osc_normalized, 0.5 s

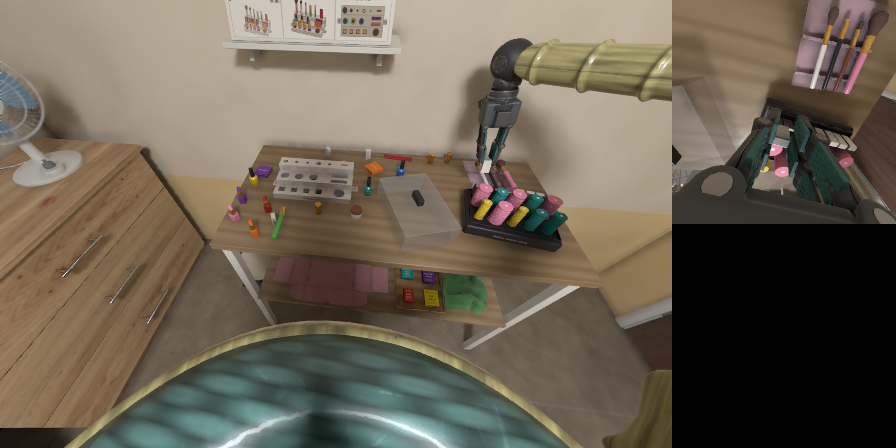R 813 -319 160, -19 -16 -97, -3 -98 17, 21. Camera 126 13 582, 63 11 -77, 18 -98 0

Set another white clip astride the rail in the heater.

[-0.104, -0.459, -0.097, -0.032, 0.010, -0.095, 0.78]
